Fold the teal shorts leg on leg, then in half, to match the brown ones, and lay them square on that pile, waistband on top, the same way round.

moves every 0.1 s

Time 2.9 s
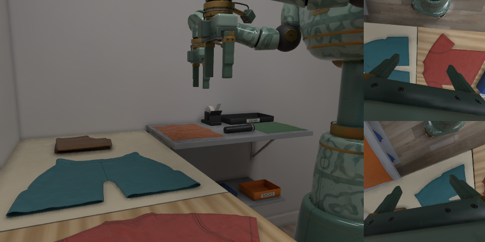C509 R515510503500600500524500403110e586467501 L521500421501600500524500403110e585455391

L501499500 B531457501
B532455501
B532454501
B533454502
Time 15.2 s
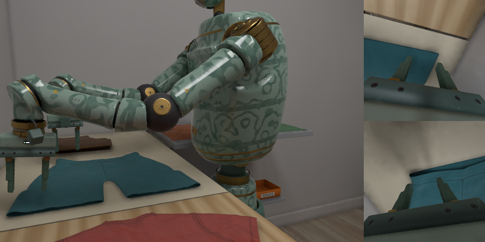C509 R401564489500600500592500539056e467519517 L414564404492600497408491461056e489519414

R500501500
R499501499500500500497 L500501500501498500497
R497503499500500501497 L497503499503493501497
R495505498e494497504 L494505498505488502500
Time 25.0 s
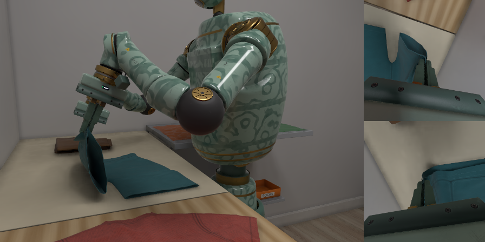C509 R412557493465593485585538537004e460531562 L443533421463592484417460461003e511515386

B488498500
B473496500
B459494500
B450493499
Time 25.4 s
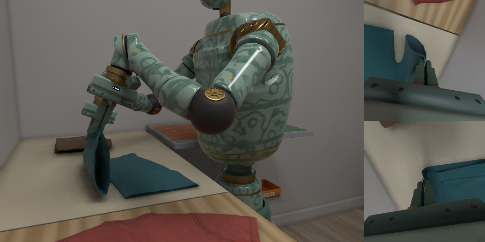C509 R420557497466593485585538537004e469531566 L451533425464592484417460461003e520514390

B448492499
B454493500
B467495500
B483498500
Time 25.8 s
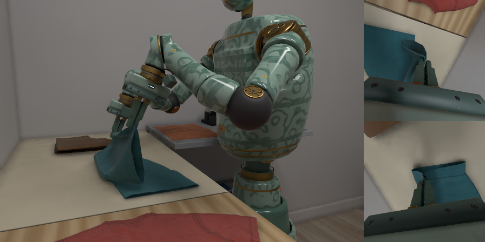C509 R439556505465592485585538537004e487531574 L470533433463591484417459461003e537515398

hold
hold
hold
hold
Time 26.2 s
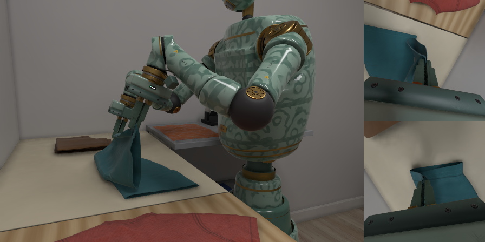C509 R439557505465593485585538537004e488531574 L470533433463592484417460461003e538515398

hold
hold
hold
hold
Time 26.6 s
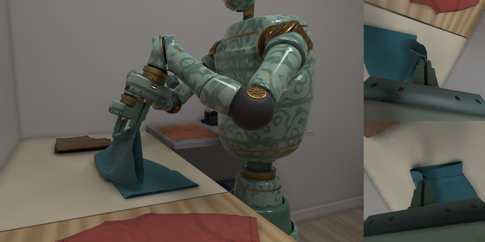C509 R439557505465593485585538537004e488531574 L470533433463592484417460461003e538515398

hold
hold
hold
hold
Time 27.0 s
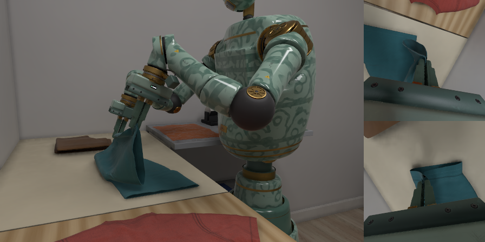C509 R439557505465593485585538537004e488531574 L470533433463592484417460461003e538515398

hold
hold
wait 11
L492499497
R501499500500500500500e503503497 L485499493499501500500
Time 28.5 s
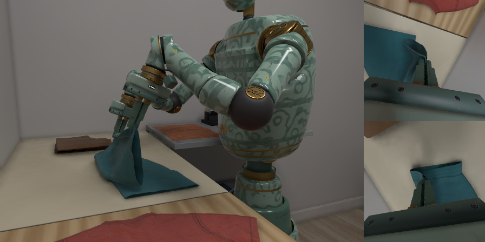C509 R439556505465593485585538537004e488531574 L468533432463592484417460461003e537515398

Re504504495 L483499493499502500500
R500500500 L486500494499502501500
R501500500500500499500e503503495 L490500495499502501500
Re504504494 L493500496499502501500
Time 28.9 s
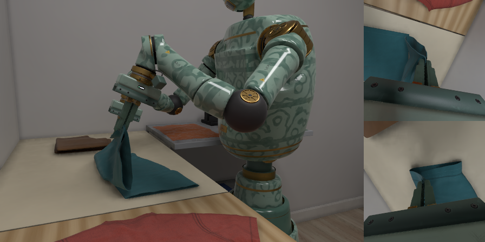C509 R439557505467593485585537537004e489533572 L462533429463591484416459463003e535516401

R501500500501500500500 L497501498499502500500
Re503503495 L501504500499502500500
L504508501499502500500
R500500500500500500500e504503495 L505511501499502500500
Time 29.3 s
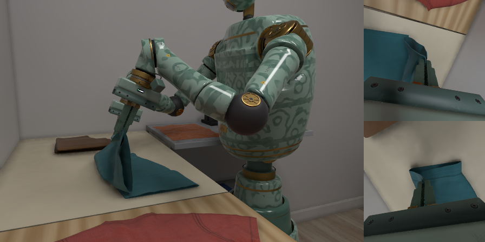C509 R439557505466593486585536537004e491534571 L463536429462591484415459466003e536518402

Re504503495 L506512502499502500500
R501501501500500499500 L508512503498503499500
R503502501e505504496 L513511505498504499500
R504502501e507506496 L517511507498505498500
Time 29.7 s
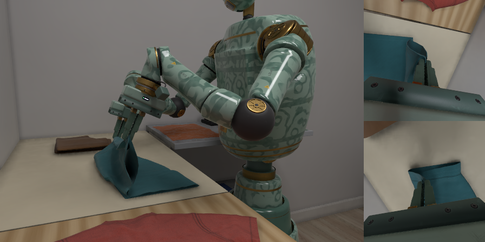C509 R440558505468594486586535537004e492535569 L467541431462591484413459471003e540521402

R505502501e507506497 L522511509498506498500
R506503503e507506498 L524511510498507498500
R506504503e508506498 L525511511498507498500
R506505503501500499500e508506498 L525511511498507497500
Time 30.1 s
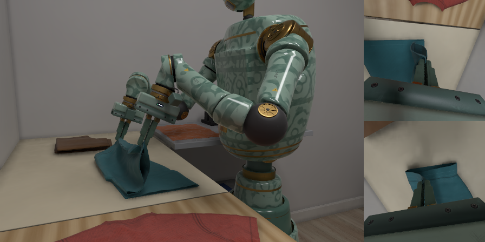C509 R442559506468594486586535537004e496538568 L476546435463592485410461481003e546523400

R506505502e507506497 L524512510498506497500
R505504502e508506498 L523513509498506497500
R505505502e509506498 L521513509498506497500
R505505502e509505498 L520514508499506497500
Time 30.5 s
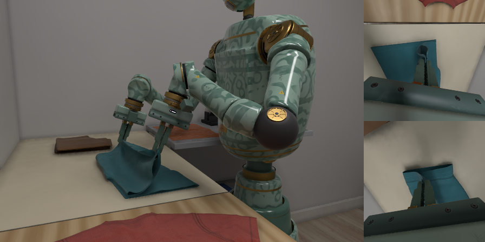C509 R444561507469594487586534537004e499541567 L485551439466593485407464489003e551525399

R506506502500500499500e509506497 L519515508499506496500
R505506502e508506497 L519516507499507496500
R505506503e507505499 L519516507499507496500
R505506503501501500500 L518517507499506496500
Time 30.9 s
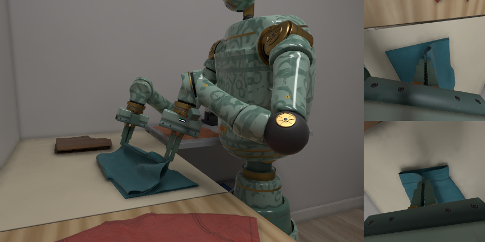C509 R446564508470594487587533537004e502543567 L493558442469594488405469498003e557528399

R505506503501500499500 L517516506499505496500e512507504
R505507502 L515515506499505496500
R504506502500500499500 L513513505500505496500
R504505502 L512513505500505496500
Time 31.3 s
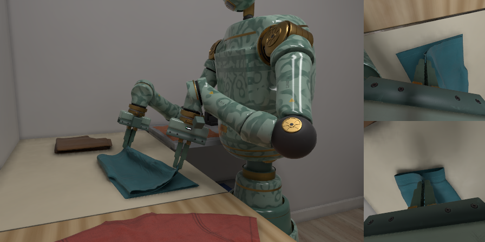C509 R448567509471595487587531538004e504544567 L499564445474596489403474506003e561530400

R504505502501500499500 L510511504500504497500
R504505502501500499500 L509510504500503497500
R503505502501500498500 L508509503500503497500
R503505501 L507509502500503498500
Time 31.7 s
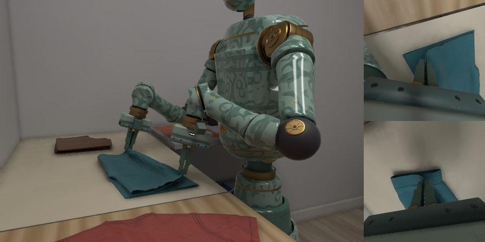C509 R449569509473596489588529538004e506545568 L503568446477597491403478510003e564531401

R503505501 L506508502500503498500
R503504501501500499500 L505507502500502498500
L503504501
R500500501
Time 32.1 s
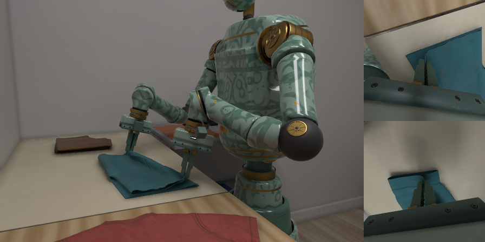C509 R450571509474596489588528538004e506545567 L504571447479597491403480512003e565532401

hold
hold
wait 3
R502502501 L502502501
R503504501 L503504502
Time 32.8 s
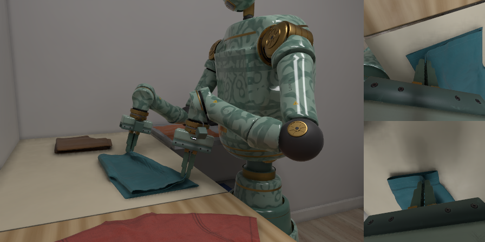C509 R451571510475596489588528538004e506545568 L504571447479597491403480512003e565532401

R503504501 L503505502
R503504501500500500510 L503504501500501500511
R504503502 L504503500
R505501502500500500514 L505501500500500500522
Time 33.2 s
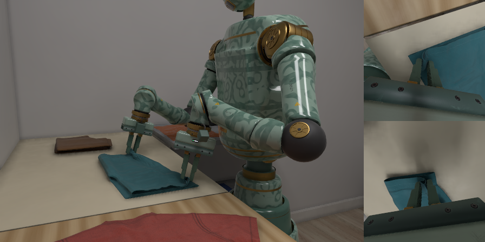C509 R452573510474596489588528538027e508546568 L506573447479597492403480513027e567532401

R506499502 L506499499
R506498503500500500514 L507498499500500500514
R506498503 L507498499
R506497503500500500508 L506497500500500500508
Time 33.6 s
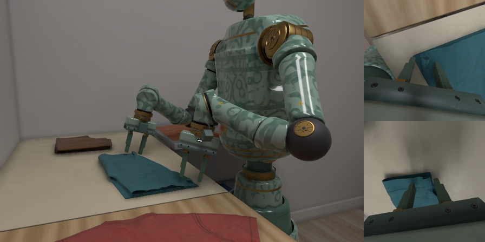C509 R454572511474596489588528538050e509547570 L508572447479597492403480513051e569531400

R505494502 L504494500
R503490501500500500504 L503490500499500500504
R501482500e485492506 L501482500
R501476500e479488507 L499476500500500500500
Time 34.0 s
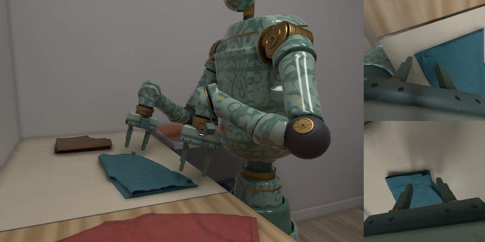C509 R455567512474596489588528538054e507546572 L509567447479597491403480513054e568530399

R500470501e475485507 L495471501
R500469501e475484506 L493469501
R500472500e476484505 L490471501
R500478500500500499500 L490477500
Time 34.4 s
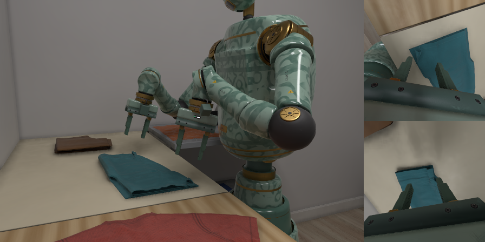C509 R455555512474596489588528538054e497539574 L506555447479597491403480513054e558525396

R500486500 L493487500
L497495500
hold
hold
R502500498500499500500 L498500501500501499500
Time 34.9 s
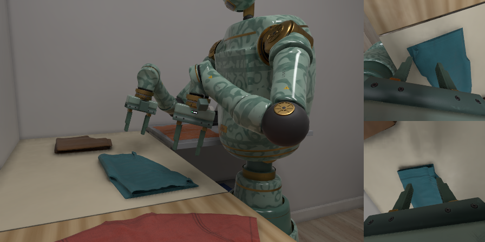C509 R455553512475596489588527538054e494537575 L504553447479597491403480513054e555522395

R503500497501496500500 L494500502500503499500
R504501495502494501500 L489501504500506499500
R505501494502492501500 L486501505500509498500e491507510
R507502492502490501500 L482501506500511497500
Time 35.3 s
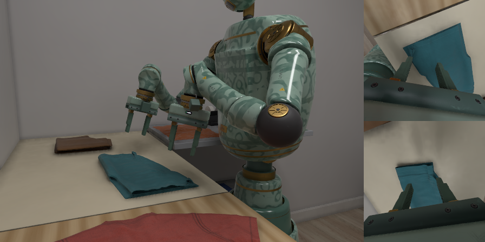C509 R457553510475596489585527546054e493537574 L500553448480598493404482521054e552524398

R508502490503488501500 L479501507499512498503
R510503488504486501500 L476502508499513498500e481503511
R511502487504484501503 L474503508500515497500
R512503486504483501500 L473503508500516497500e480501513
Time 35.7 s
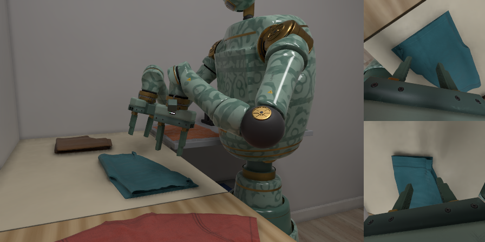C509 R461554505475596489574526563057e493536572 L491555451484599496409487539057e544525403

R512503486504482502500 L474504508499515497500e479498512
R512503486504482502500 L474504508499515497500
R512504486504482501500 L474505508500515497503
R512504485505482501500 L474505508500515497500
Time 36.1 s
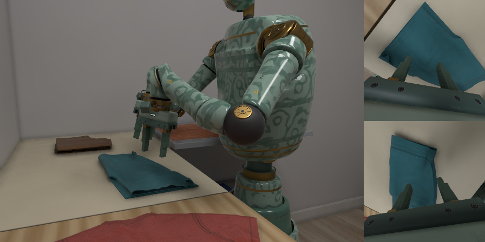C509 R466556499476596489554523581057e492535568 L479557454488599498419492558060e535525409

R513504485505482501503 L474505508499515497500
R513504486504482502500 L473505508499515497500
R512504486504483502500 L473506507499515498500
R512505486504483501500 L473507507500515498500e485505526
